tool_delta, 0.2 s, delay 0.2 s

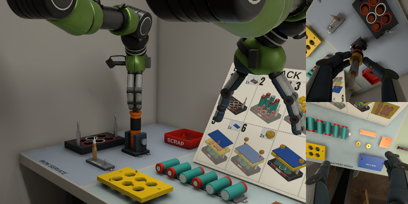R 193 176 724, 2 100 4, 87 0 -50, 126, tips 0 -75 146, 12 74 147, -12 74 147. L -47 231 1132, 0 100 -9, 5 9 100, 25, tips 0 21 145, 12 -21 146, -12 -22 146. Base. Camera 1178, 0 20 98, 100 -1 0

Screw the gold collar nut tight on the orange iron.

R500500500500500500500 L502499500499491391511t500505501i500496500m500496500 B500500500
